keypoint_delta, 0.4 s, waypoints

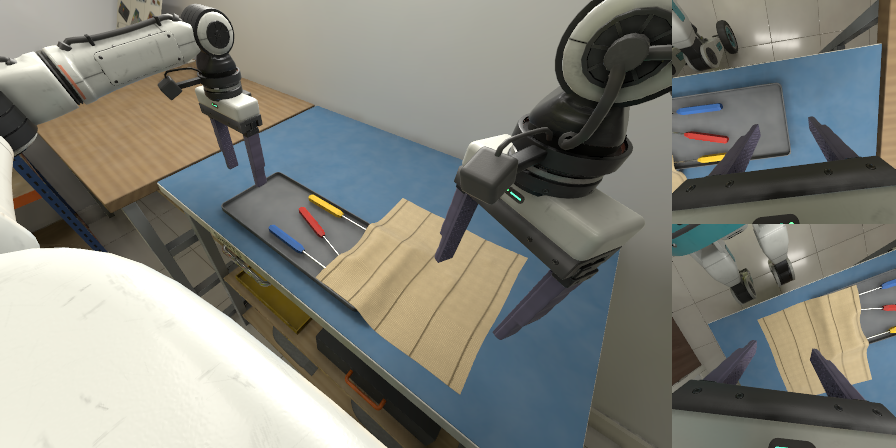R 167 299 186, 0 100 0, -36 0 93, 100. L -198 364 516, 0 100 0, -76 0 65, 90. Base. Camera 1230, 0 72 70, 100 0 0

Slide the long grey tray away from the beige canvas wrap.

R539557493423501496576501503 L500528500550501458451500542 B500500500
